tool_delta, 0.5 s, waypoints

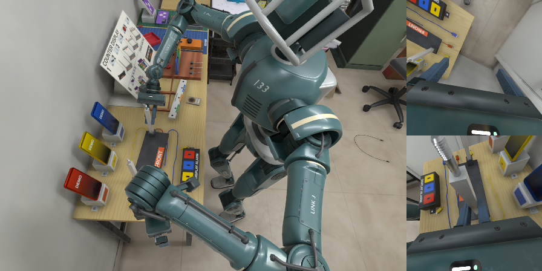R -183 814 589, -8 65 -76, -99 0 11, 15. L -70 594 136, 1 100 -1, 23 -1 -97, 110. Base. Camera 906, 5 84 54, 100 -6 0

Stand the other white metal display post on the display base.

R499499500500499500515 L500500500 B500500500
